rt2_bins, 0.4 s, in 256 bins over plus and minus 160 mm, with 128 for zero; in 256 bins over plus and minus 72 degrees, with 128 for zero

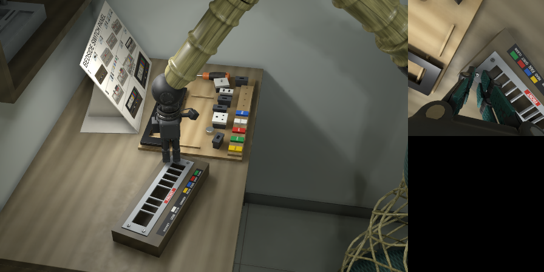R 740 -406 851, 0 0 -100, 27 96 0, 16. Base. Camera 1052 649 1868, -28 -70 -65, -93 36 0

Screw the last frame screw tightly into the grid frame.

0 127 133 128 128 128 212 219 128 128 128
